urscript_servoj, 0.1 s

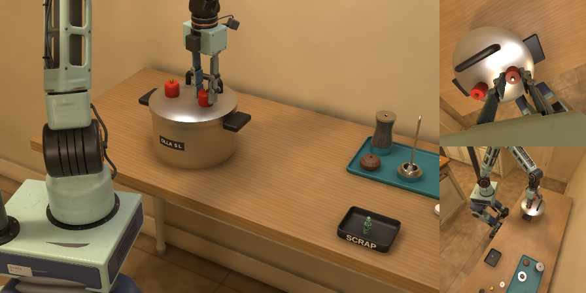R joints -23 24 -54 102 22 65 172, 459 -157 194, 0 0 -100, -51 -86 0, 36. Torso joints 301. Camera -884 -498 919, 82 19 -54, 22 -98 -1
servoj([-0.3937, 0.4227, -0.9447, 1.7853, 0.3809, 1.1301, 3.0004])
rq_move(188)
set_torso([0.301])

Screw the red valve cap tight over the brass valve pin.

servoj([-0.3948, 0.4222, -0.9444, 1.7858, 0.3800, 1.1293, 3.0020])
rq_move(167)
